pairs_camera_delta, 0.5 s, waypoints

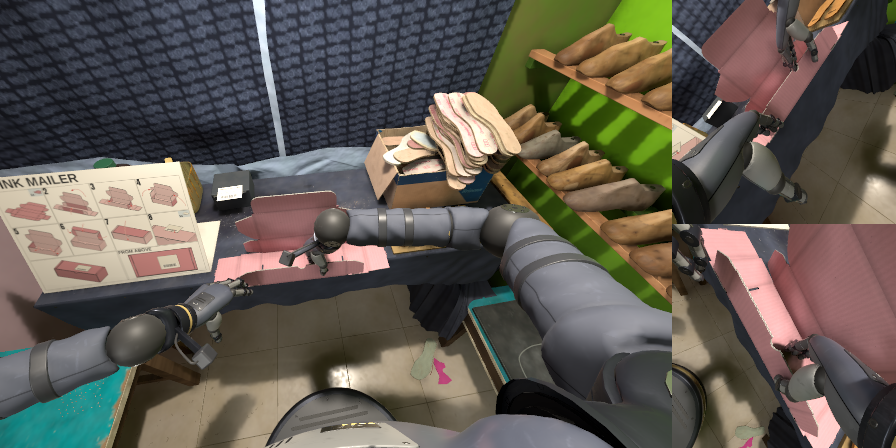R -36 123 672, 20 78 59, -54 -42 73, 50, tips 18 41 122, 21 105 124, 4 109 124, -12 107 122, -28 104 102. L -242 212 596, 4 57 82, -38 77 -51, 96, tips 15 12 123, 21 -106 124, 4 -106 125, -13 -107 122, -28 -104 102. Base. Head -10 50. Camera 1376, 0 -64 -76

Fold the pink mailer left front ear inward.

R: position x=+3 y=+12 z=+4 rotation rx=-3.2 ry=+0.7 rz=-1.4 grip=-15 thumb thumb_x=-2 thumb_y=+6 thumb_z=-2 index index_x=+0 index_y=+1 index_z=+0 middle middle_x=+4 middle_y=-6 middle_z=+3 ring ring_x=+0 ring_y=+0 ring_z=+0 little little_x=+0 little_y=+0 little_z=+0 | L: position x=+0 y=+0 z=+1 rotation rx=-0.1 ry=+0.0 rz=+0.0 grip=-23 thumb thumb_x=+0 thumb_y=+0 thumb_z=+0 index index_x=-5 index_y=+0 index_z=+0 middle middle_x=+2 middle_y=+62 middle_z=-44 ring ring_x=+3 ring_y=+67 ring_z=-45 little little_x=+7 little_y=+65 little_z=-18
